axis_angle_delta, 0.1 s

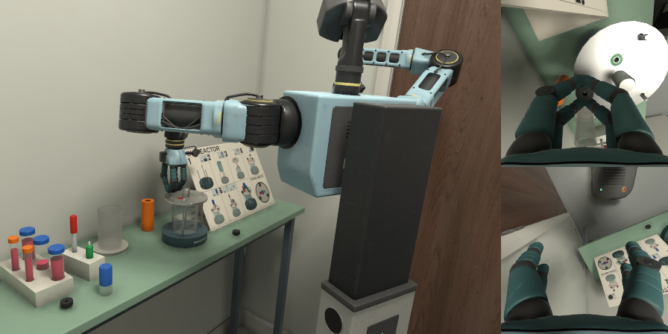R 367 -301 411, 0 0 -100, 0 100 0, 112, tips 19 -66 131, 19 66 131, -19 66 131, -19 -66 131. L 495 272 163, 0 0 -100, -99 -13 0, 0, tips 19 1 129, 19 -7 131, -19 -4 130, -19 5 131. Base. Camera -627 680 546, 82 -51 -24, -51 -86 8

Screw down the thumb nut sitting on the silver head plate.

right position: 0.0 0.0 0.0; rotation: 0.13 -0.99 0.03 0.1
left position: 0.0 0.0 0.0; rotation: 0.00 0.00 -1.00 32.3; gripper: 0.0; thumb: -0.1 -1.4 -1.0; index: 0.0 2.8 -2.2; middle: 0.0 2.4 -2.0; ring: 0.0 -2.6 -2.1
base: 0.0 0.0 0.0
